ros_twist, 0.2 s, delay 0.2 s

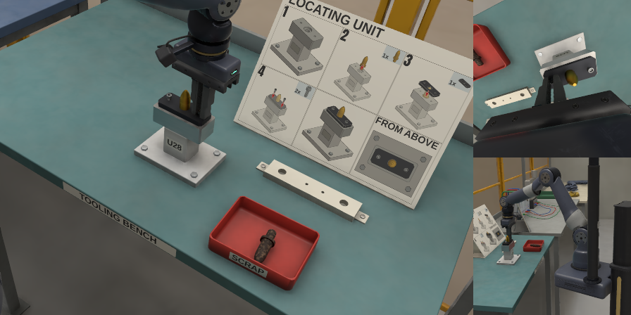R 571 39 139, 0 0 -100, -37 93 0, 8. Base. Camera 127 -593 723, 49 56 -67, 82 -56 13

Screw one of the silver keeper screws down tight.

twist: {linear: {x: 0.001, y: -0.002, z: -0.001}, angular: {x: 0.03, y: 0.00, z: -2.27}}
gripper: {position: 0.000}
cmd_vel: {linear: {x: 0.000, y: 0.000}, angular: {z: 0.00}}
